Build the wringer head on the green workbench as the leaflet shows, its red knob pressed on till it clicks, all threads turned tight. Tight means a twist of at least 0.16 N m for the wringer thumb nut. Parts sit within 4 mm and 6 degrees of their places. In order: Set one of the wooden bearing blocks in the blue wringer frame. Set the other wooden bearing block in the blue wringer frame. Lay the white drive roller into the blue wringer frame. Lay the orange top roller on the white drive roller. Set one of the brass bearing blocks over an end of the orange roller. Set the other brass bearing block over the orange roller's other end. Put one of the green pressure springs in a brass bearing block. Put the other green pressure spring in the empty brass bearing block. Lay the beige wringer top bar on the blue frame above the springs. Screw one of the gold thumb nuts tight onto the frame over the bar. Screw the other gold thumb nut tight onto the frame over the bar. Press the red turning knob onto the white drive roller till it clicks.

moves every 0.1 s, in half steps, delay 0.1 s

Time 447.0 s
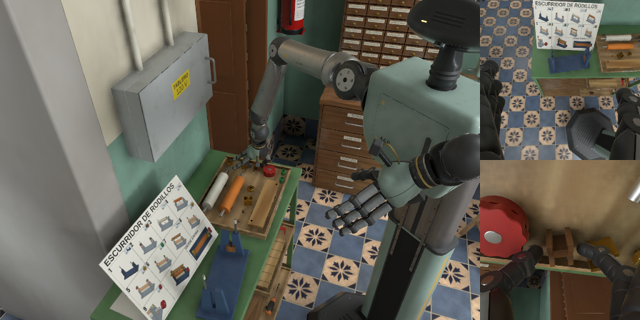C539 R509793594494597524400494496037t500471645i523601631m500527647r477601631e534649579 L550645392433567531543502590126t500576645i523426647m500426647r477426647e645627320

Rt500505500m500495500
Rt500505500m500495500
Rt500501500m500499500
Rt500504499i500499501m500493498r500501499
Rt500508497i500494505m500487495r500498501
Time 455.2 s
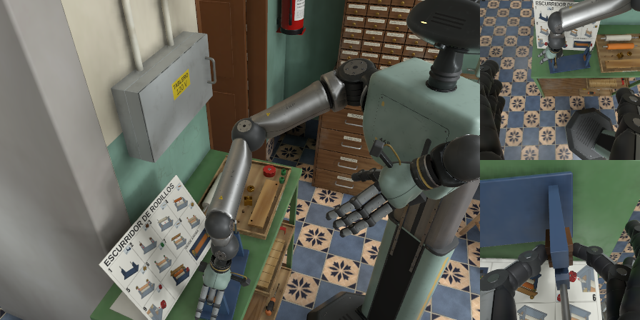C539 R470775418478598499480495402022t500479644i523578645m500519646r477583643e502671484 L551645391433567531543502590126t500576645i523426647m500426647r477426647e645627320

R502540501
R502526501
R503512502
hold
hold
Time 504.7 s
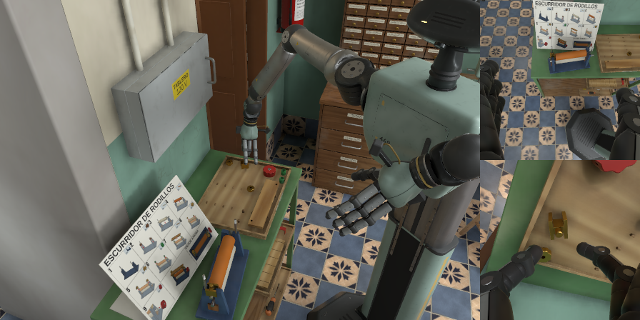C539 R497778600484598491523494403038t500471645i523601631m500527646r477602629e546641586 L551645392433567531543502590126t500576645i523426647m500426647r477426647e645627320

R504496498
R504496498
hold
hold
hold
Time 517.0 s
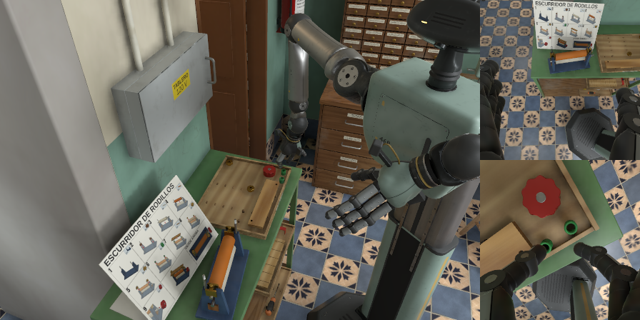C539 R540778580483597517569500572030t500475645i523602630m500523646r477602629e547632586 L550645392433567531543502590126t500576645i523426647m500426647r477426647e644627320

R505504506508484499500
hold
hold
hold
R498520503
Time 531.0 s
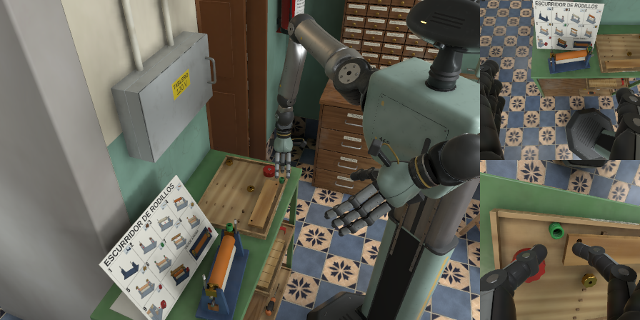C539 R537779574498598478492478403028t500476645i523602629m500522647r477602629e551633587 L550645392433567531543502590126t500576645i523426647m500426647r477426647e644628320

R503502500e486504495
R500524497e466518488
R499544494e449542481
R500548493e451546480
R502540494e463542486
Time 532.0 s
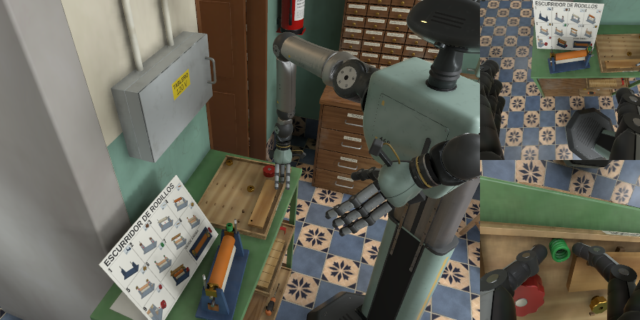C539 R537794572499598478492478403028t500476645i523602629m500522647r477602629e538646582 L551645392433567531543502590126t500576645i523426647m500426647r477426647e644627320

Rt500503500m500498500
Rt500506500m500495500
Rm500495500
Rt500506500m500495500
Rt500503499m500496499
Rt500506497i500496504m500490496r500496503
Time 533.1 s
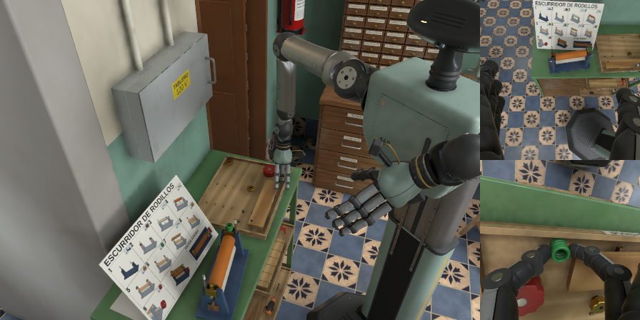C539 R537793572499598478492478403016t500482645i523596635m500516646r477595635e538646582 L550645392433567531543502590126t500576645i523426647m500426647r477426647e644627320

R503464500r500493504
R503454500
R501452498i500496503r500494503
R501460498i500495503r500493504
R503476500i500497502r500493504
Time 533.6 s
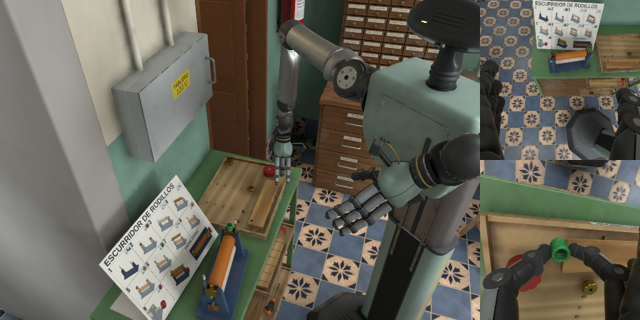C539 R537783572498598478492478403016t500482645i523588640m500516646r477586641e543636584 L551645392433567531543502590126t500576645i523426647m500426647r477426647e644627320

Ri500500499r500494503
Ri500499500
hold
Ri500495503r500498501
hold
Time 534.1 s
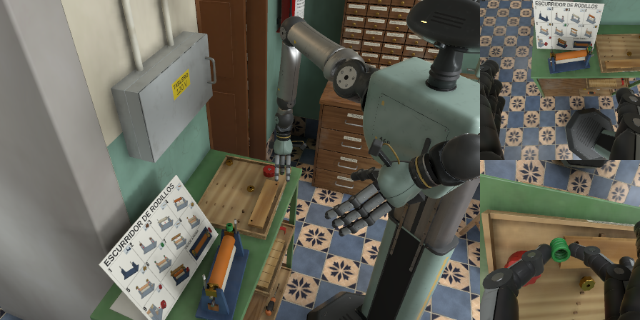C539 R537781572499598478492478403016t500482645i523585642m500516646r477579645e544634584 L550645392433567531543502590126t500576645i523426647m500426647r477426647e644627320

R501494488500500503500
R499490467504502505500
R495486438507504507500
R490486410511504513500
R486486395511504515500
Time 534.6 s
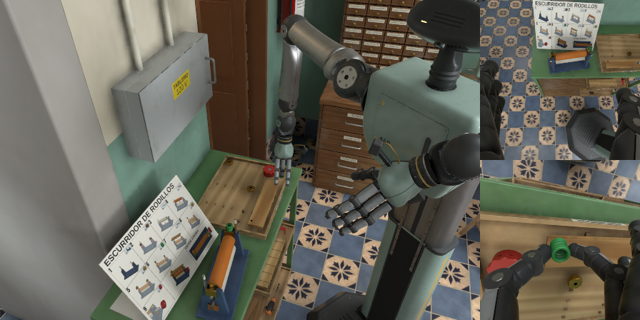C539 R535779562494598482491481402016t500482645i523581645m500516646r477577646e545632585 L550645392433567531543502590126t500576645i523426647m500426647r477426647e644627320

R482486387510504517500
R481486388508506520500
R479486387505506521500
R477484388502506518500
R475482387497506518500
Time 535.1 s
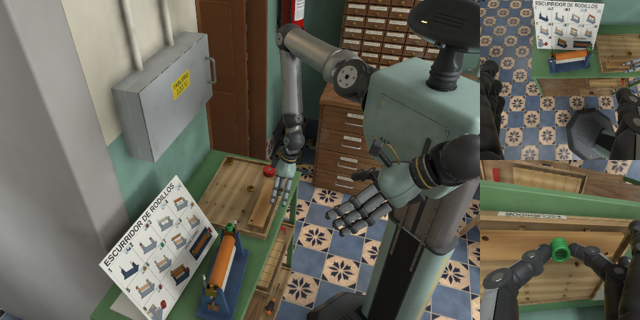C539 R529776532476597490489487401016t500482645i523581645m500516646r477577646e540639583 L551645392433567531543502590126t500576645i523426647m500426647r477426647e644627320

R475482389494506518500
R473482390491504516500
R470480393489504512500
R468478394489504509500
R465478394488504506500
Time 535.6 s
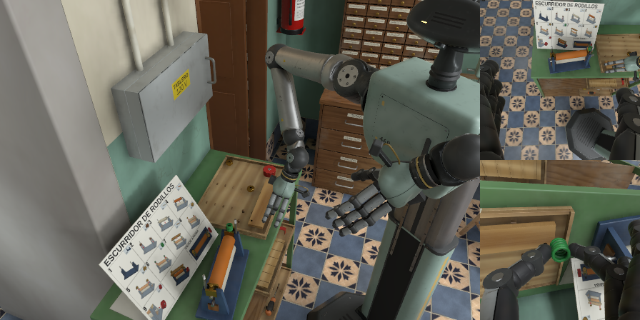C539 R521771501463592485486478403016t500482645i523581645m500516646r477577646e531654576 L551645392433567531543502590126t500576645i523426647m500426647r477426647e644627320

R463476393488506504500e451538448
R461474396488506499500
R458472397490506497500
R456474400491508496500
R454472399490508493500
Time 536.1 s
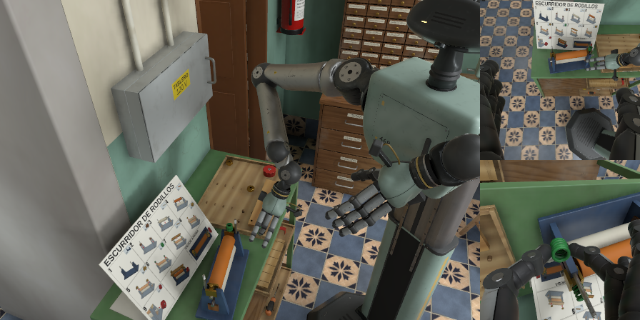C539 R509764472461589477481468407016t500482645i523581645m500516646r477577646e518665562 L550645392433567531543502590126t500576645i523426647m500426647r477426647e644627320

R452470402493510490500
R448468404494512488500
R445466405493514485500e454500406
R441466407496514482500
R437464409499516480500
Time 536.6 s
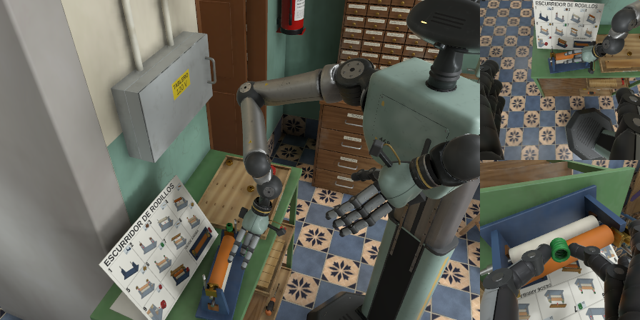C539 R494756445468591474468464413016t500482645i523581645m500516646r477577646e505670538 L551645392433567531543502590126t500576645i523426647m500426647r477426647e644627320

R435464412502520477500
R430468416503524475500
R428478422504528473500
R441494438505528476500
R463514466503526485500
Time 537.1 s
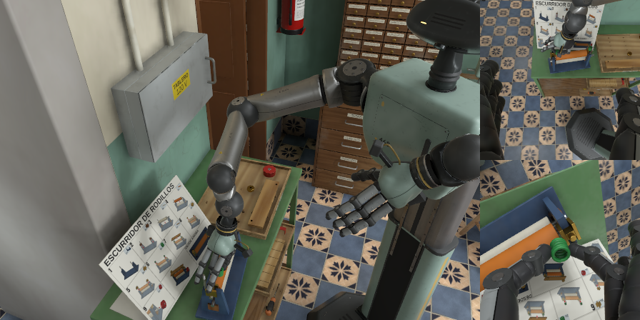C539 R476749421486597481442477422016t500482645i523581645m500516646r477577646e498667510 L551645391433567531543502590126t500576645i523426647m500426647r477426647e644627320

R481520489502518494500
R493512500
hold
hold
hold
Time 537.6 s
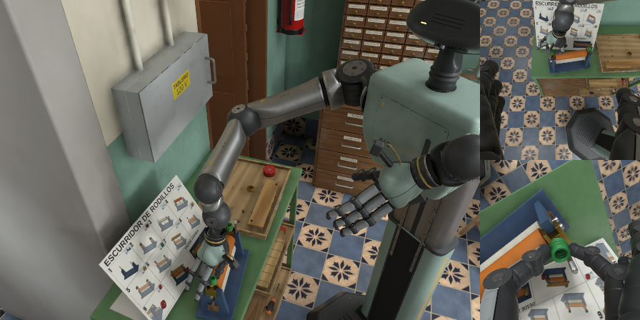C539 R472752418489598484433481428016t500482645i523581645m500516646r477577646e498668500 L551645392433567531543502590126t500576645i523426647m500426647r477426647e645627320

hold
hold
R499498504
hold
hold
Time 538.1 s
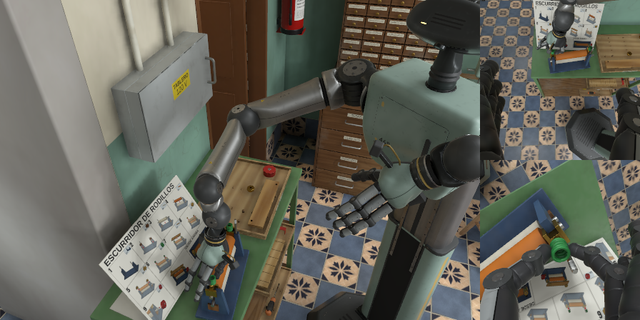C539 R472752419489598484433481428016t500482645i523581645m500516646r477577646e498668500 L551645391433567531543501590126t500576645i523426647m500426647r477426647e645627320

hold
hold
hold
R499502502501500498500
R496504502
R496506502
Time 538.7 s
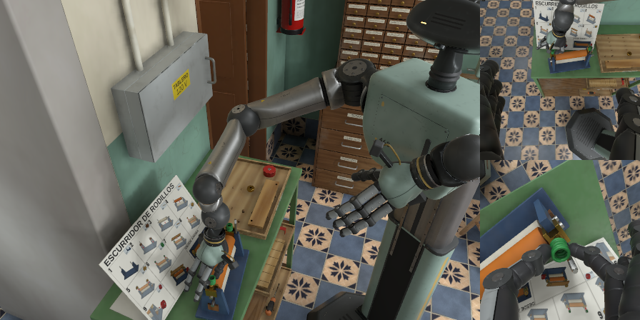C539 R471753419489598485433482428016t500482645i523581645m500516646r477577646e498668500 L551645391433567531543502590126t500576645i523426647m500426647r477426647e644627320

R499508502
R500510503
R502510501
R503510502
R503508502
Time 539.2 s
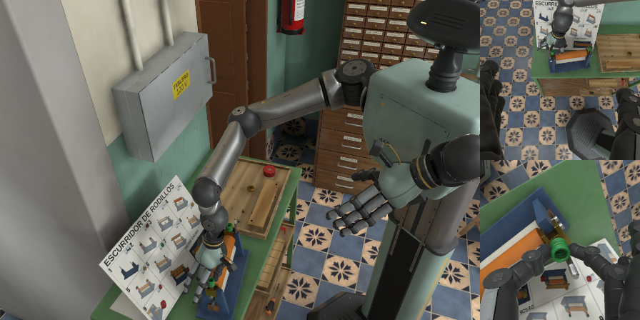C539 R470756419489598485433482428016t500482645i523581645m500516646r477577646e499669499 L551645391433567531543502590126t500576645i523426647m500426647r477426647e644627320

R503508502
R502510501
R502510501
R503508502
hold
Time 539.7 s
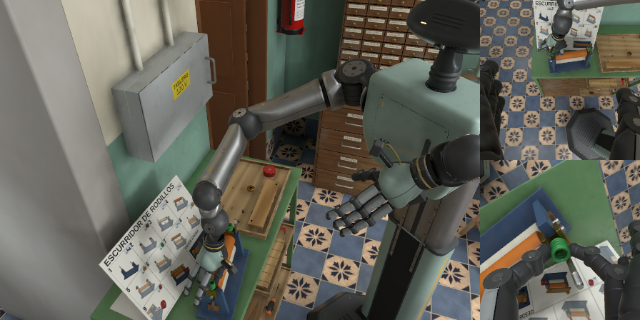C539 R471758418489598485433482428016t500482645i523581645m500516646r477577646e499671499 L551645391433567531543502590126t500576645i523426647m500426647r477426647e644627320

hold
hold
Rt500508497m500489497
Rt500504499m500495499
Rt500499500m500499500
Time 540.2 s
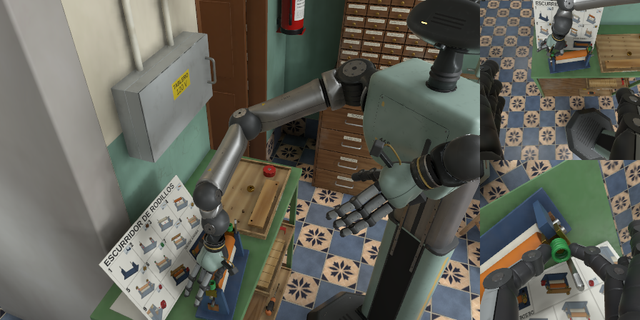C539 R471759418489598485433482428016t500483645i523581645m500517646r477577646e499671499 L551645391433567531543502590126t500576645i523426647m500426647r477426647e645627320

Rm500500499
Rt500499500m500500499
Rt500499500m500500499
Rt500497500m500502500
Rt500493500i500505497m500506500r500506497
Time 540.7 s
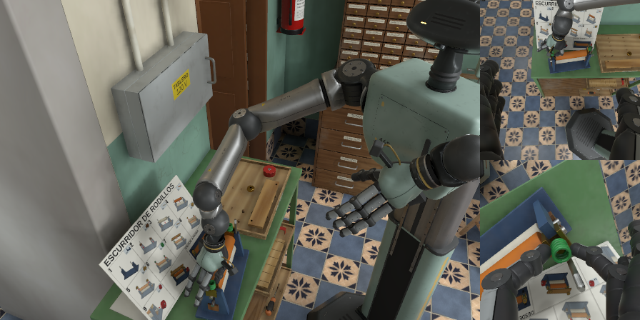C539 R471759419489598485433482428020t500481645i523581645m500519646r477577646e499671499 L551645391433567531543501590126t500576645i523426647m500426647r477426647e644627320

Ri500512493r500514492
Rt500496500i500513492m500503500r500519488
Ri500512492r500516490
R500490503i500508494r500512491e496488492
R500478503i500507494r500507494
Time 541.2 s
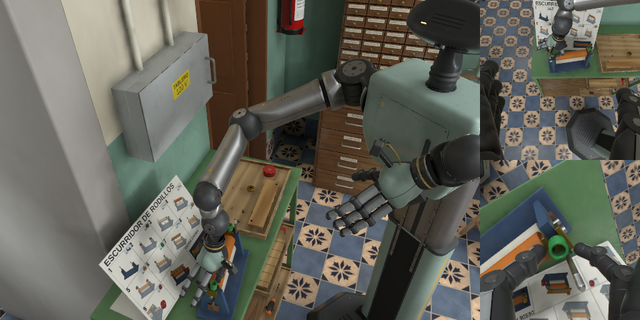C539 R471759419490598485433482428031t500475645i523595636m500524646r477597634e499671499 L551645391433567531543502590126t500576645i523426647m500426647r477426647e644627320

R502460501
R502448501i500504496r500504496
R502458501i500507494r500504496e493474493
hold
Ri500504496
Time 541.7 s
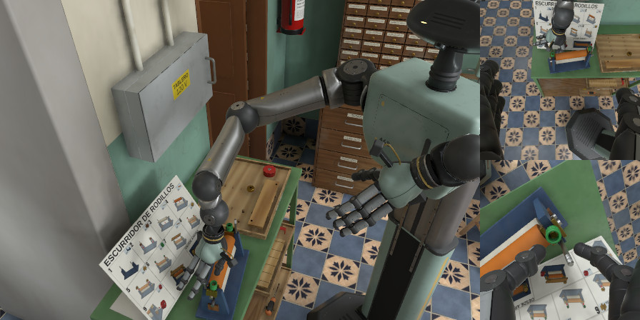C539 R471749419489598485433482428031t500475645i523600632m500524646r477598633e498665500 L551645391433567531543502590126t500576645i523426647m500426647r477426647e645627320

hold
Rr500505496
R502498504500500500500t500495502i500498502m500505502r500502498
Rt500482504i500490507m500520504r500495503
Rt500464504i500480514m500532504r500483511
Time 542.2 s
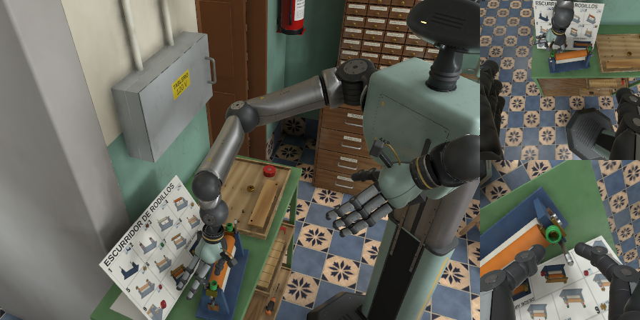C539 R471749419489598485433482428036t500473646i523601630m500526647r477598633e497665499 L551645391433567531543501590126t500576645i523426647m500426647r477426647e645627320

R502498501t500459499i500476514m500542499r500483510
Rt500465496i500481510m500529497r500489506
Rt500477495i500489505m500519496r500497501
Rr500502498
Rr500504497
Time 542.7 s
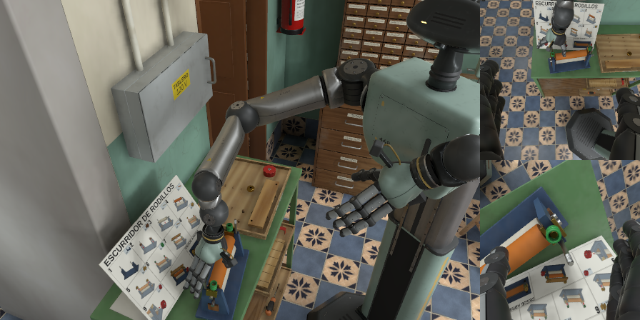C539 R471749419490598485433482428126t500427646i523575646m500571648r477574648e497665499 L551645391433567531543502590126t500576645i523426647m500426647r477426647e645627320

Rt500500499i500498500m500501499r500499498
R514490515499492504500t500505499i500495500m500497499r500496498e496490517
R531480529499484509500t500508499i500492500m500493499r500492498e491476540
R549474555498476513500t500509499i500490500m500491500r500492498e493478571
R565474581498470516500t500510500i500490500m500490500r500491499e501484599
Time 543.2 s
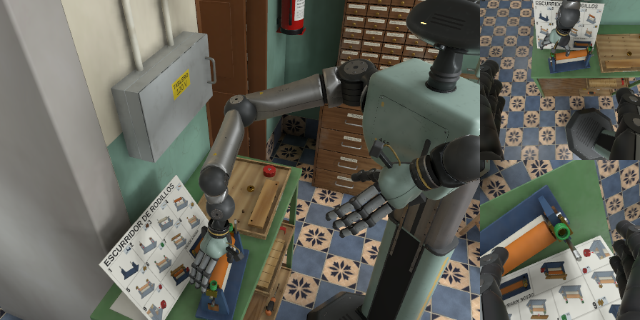C539 R475747422486598484440478423119t500431645i523567647m500567647r477567647e496662504 L551645391433567531543501590126t500576645i523426647m500426647r477426647e645627320

R569480596500468517500t500509500i500490500m500489500r500490500
R568486602503468517500t500507500i500490500m500489500r500490500
R564492607508466516500t500506500i500489500m500489500r500489500
R558498608512464514500t500506500i500488500m500489500r500489500
R554504607517464510500t500507500i500488500m500489500r500489500
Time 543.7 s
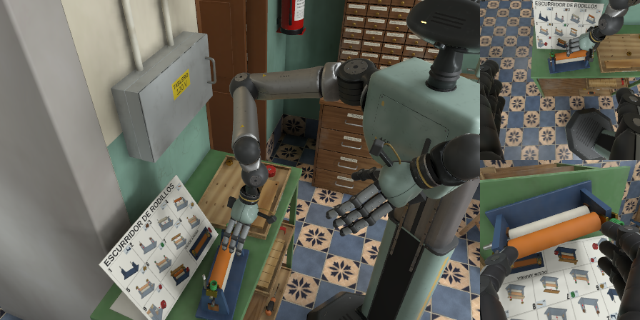C539 R492743449476595481471474408091t500442645i523551647m500551647r477551647e500659532 L551645392433567531543502590126t500576645i523426647m500426647r477426647e645627320

R550508609519462508500t500508500i500495500m500495500r500495500
R546512611523460506500t500509500i500495500m500495500r500495500
R545516613524458505500t500509500m500496500r500496500
R541522612526456501500t500506500i500499500m500499500r500500499
R536524611526456499500t500501500i500497500m500498500r500498500
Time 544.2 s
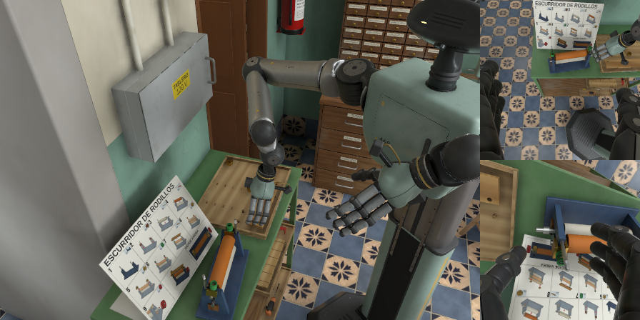C539 R505746480475596490510492401071t500453646i523542647m500542647r477542647e510656555 L551645392433567531543502590126t500576645i523426647m500426647r477426647e644627320

R533530612523454495500t500498499i500499500m500499500r500499500
R531534612523450492500t500502499i500499500m500498500r500498500
R526538609518448488500t500504499
R523544609515444486500t500505500m500499500r500499500
R520552607512440484500t500502500i500498500m500498500r500498500
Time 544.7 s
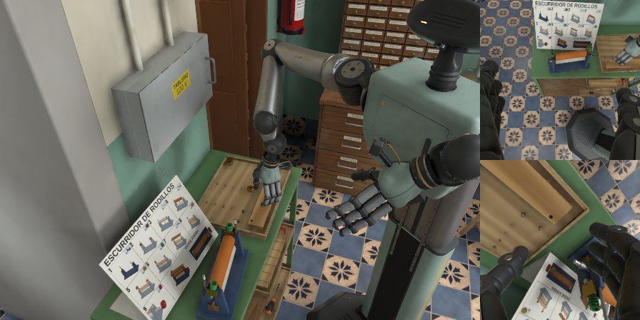C539 R513756510485599500553508416067t500455645i523541647m500540647r477541646e527649574 L551645392433567531543502590126t500576645i523426647m500426647r477426647e644627320

R518558603507438483500i500499500m500499500r500499500
R514566591503438485500t500501500i500500499m500501500
R510572579499438487500t500502500i500501500m500501500
R507566552499450492500
R504552525501464496500
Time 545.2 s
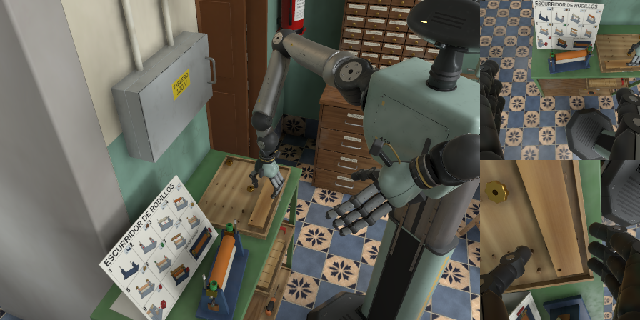C539 R517774535499600500591501458065t500457645i523540646m500540647r477540646e537643581 L551645392433567531543502590126t500576645i523426647m500426647r477426647e644627320

R504530508501480498500
R503510502i500499500
hold
hold
hold
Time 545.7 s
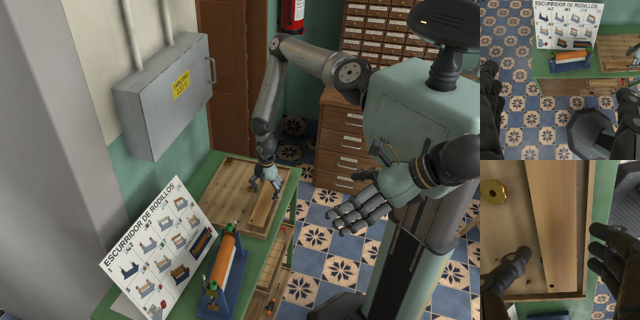C539 R517780537500600500595500470064t500458645i523540647m500540647r477540646e534646579 L550645392433567531543502590126t500576645i523426647m500426647r477426647e644627320

hold
R501498498
R502498497
hold
hold
hold
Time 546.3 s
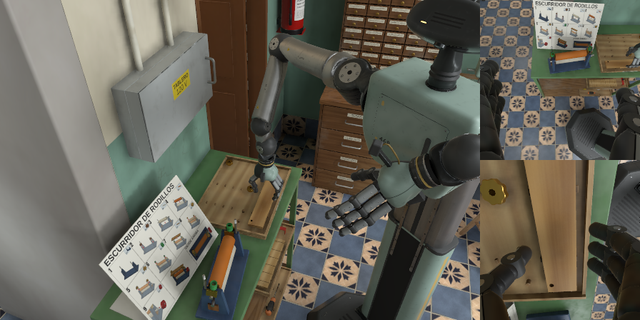C539 R517780537500600500595500470064t500458645i523540647m500540647r477540646e534646579 L550645392433567531543502590126t500576645i523426647m500426647r477426647e644627320

R499520502
R496542502
R497542500
R499532502
R502524501
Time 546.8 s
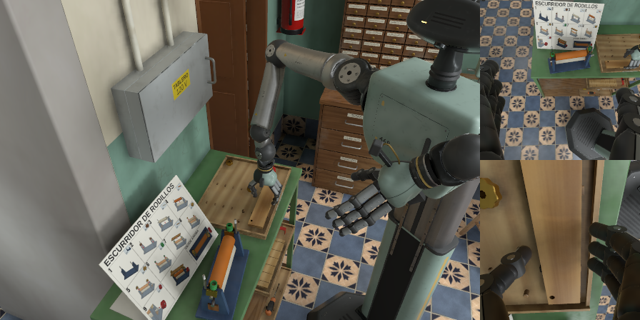C539 R516787537500600500595500470064t500458645i523540647m500540647r477540646e531651577 L550645392433567531543502590126t500576645i523426647m500426647r477426647e644627320

R503522500
R502520501
R503518500
R502510501
hold
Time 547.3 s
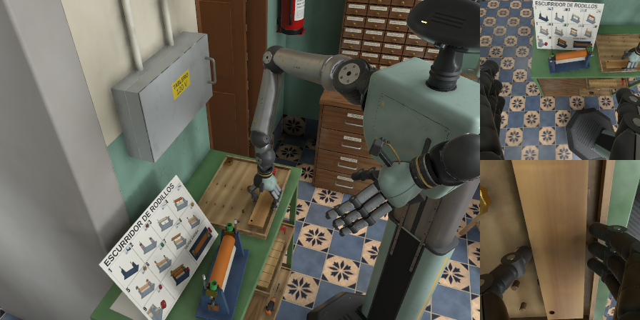C539 R516793537500600500595500470064t500458645i523540647m500540647r477540646e528655574 L551645392433567531543502590126t500576645i523426647m500426647r477426647e644627320

hold
Rt500502500i500498500m500498500r500498500
Rt500505500i500495500m500495500r500495500
Ri500495500
Rt500505500i500495500m500495500r500495500
Rt500499500i500495500m500495500r500499500
Rt500506500i500497500m500497500r500498500
Rt500517497i500493499m500493499r500492499
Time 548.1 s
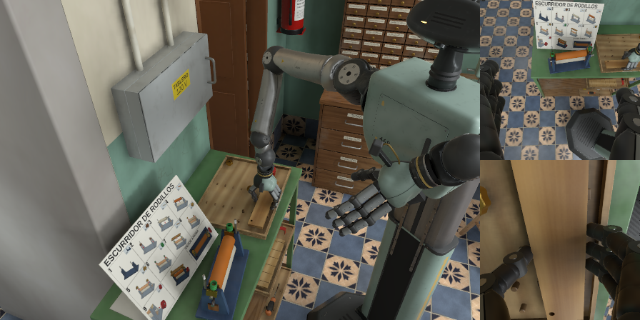C539 R516794537500600500595500470057t500460645i523535647m500535647r477536646e528655574 L551645392433567531543502590126t500576645i523426647m500426647r477426647e644627320

Rt500528493i500488498m500488498r500487498
Rt500529492i500487497m500486497r500486497
R503488500t500529492i500484497m500484497r500484497
R503476500t500528492
R501462498
R503452500
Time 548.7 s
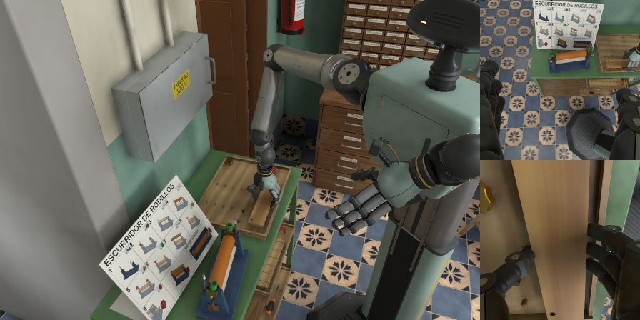C539 R516790537500600500595500470054t500463645i523535647m500535647r477535646e529654575 L550645392433567531543502590126t500576645i523426647m500426647r477426647e644627320

R503452500
R503460500
R503476500
hold
hold
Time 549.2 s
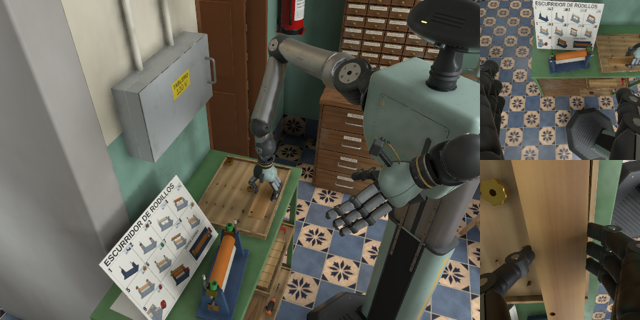C539 R516781537500600500595500470054t500463645i523535647m500535647r477535646e533647579 L551645392433567531543502590126t500576645i523426647m500426647r477426647e644627320

R502498501
hold
hold
hold
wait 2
R496476495498498503500
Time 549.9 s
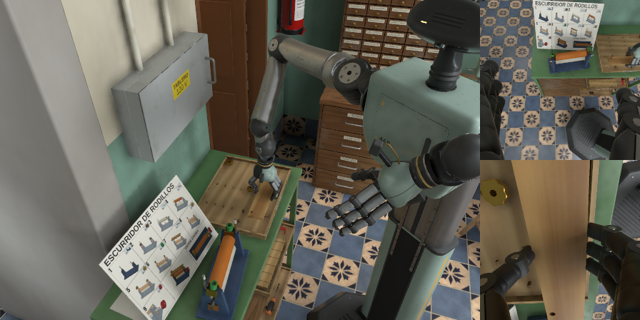C539 R516781537500600500595500470054t500463645i523535647m500535647r477535646e533647579 L551645392433567531543502590126t500576645i523426647m500426647r477426647e644627320

R489450485494498508500
R479426471488496516500e544462528
R471412458484494523500e554462531
R466408444481496526500
R465410436478496528500
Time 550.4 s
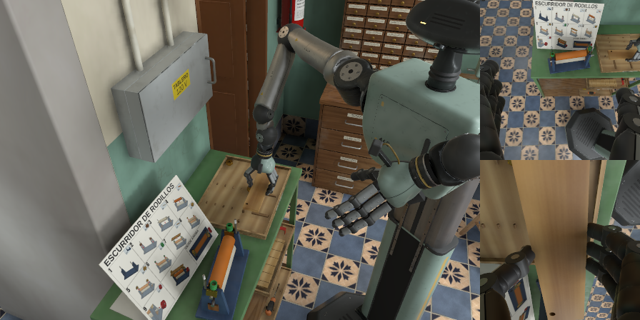C539 R510764530487599490596510472054t500463645i523535647m500535647r477535646e542640584 L550645392433567531543502590126t500576645i523426647m500426647r477426647e644628320

R465416431474496526500
R464418423474494523500
R464424416474494519500
R468430411477496515500
R469436405481496509500
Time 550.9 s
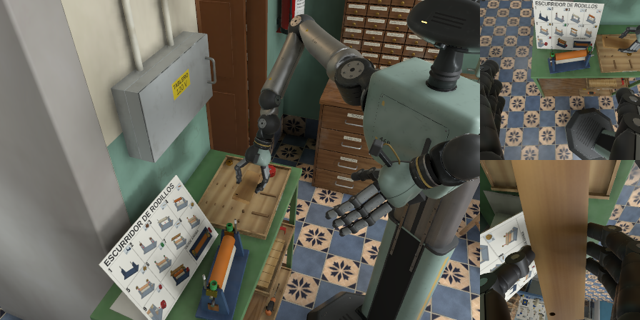C539 R499742509468589468593524472054t500463645i523535647m500535647r477535646e551633587 L551645392433567531543502590126t500576645i523426647m500426647r477426647e644627320

R473444400486496502500
R474454395493496495500
R475462389501494488500
R478474389513496482500
R481484388521498478500e355554370
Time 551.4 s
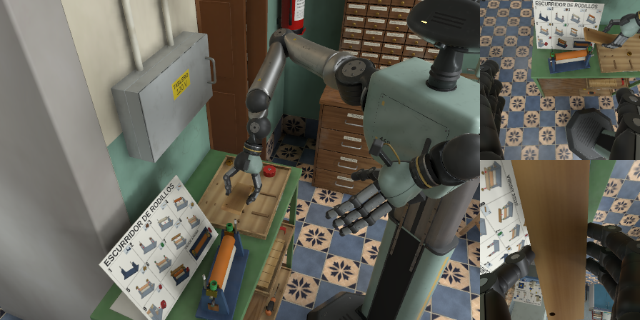C539 R491730480473588461595519475054t500463645i523535647m500535647r477535646e534642580 L551645392433567531543502590126t500576645i523426647m500426647r477426647e644627320

R483496392529498476500e358532340
R490506397533498474500e376510319
R495524403535500475500e402484313
R499546411538500478500e426472303
R498554430532498483500e455476328
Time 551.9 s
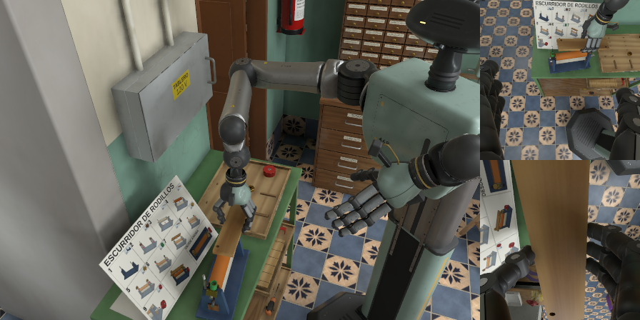C539 R488733452495599487598502479054t500463645i523535647m500535647r477535646e500648538 L550645392433567531543502590126t500576645i523426647m500426647r477426647e644627320

R501552461519498491500e482488394
R502538487507500497500e494498449
R503518502e498500482
hold
hold
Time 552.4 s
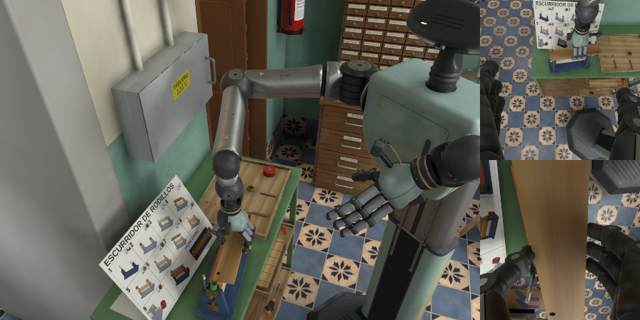C539 R488743444501600500598499479054t500463645i523535647m500535647r477535646e494645513 L551645391433567531543502590126t500576645i523426647m500426647r477426647e645627320

hold
R501498498
hold
R501498498
hold
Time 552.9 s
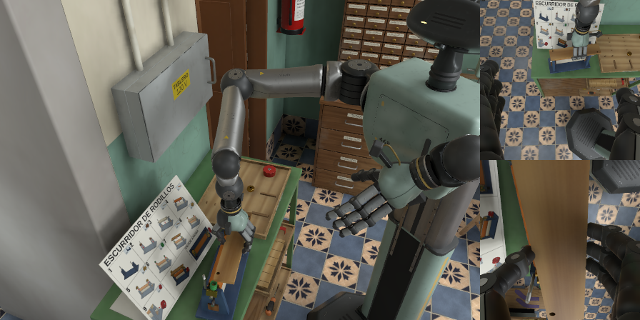C539 R487744444501600500598499479054t500463645i523535647m500535647r477535646e494645513 L551645391433567531543501590126t500576645i523426647m500426647r477426647e645627320

hold
hold
hold
R478500507
R455500512
R450502516e497488493
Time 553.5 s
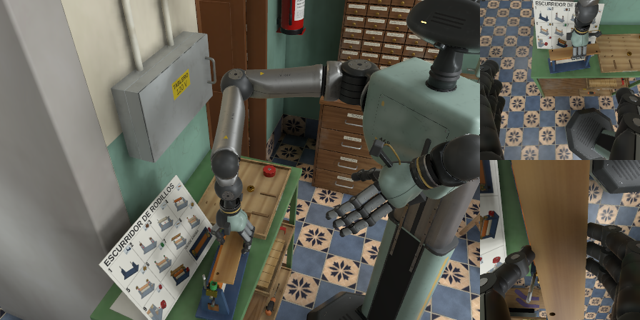C539 R486744444501600500598499480054t500463645i523535647m500535647r477535646e494645513 L551645391433567531543502590126t500576645i523426647m500426647r477426647e645627320

R455502515e497480490
R475498507
R495496504
hold
hold
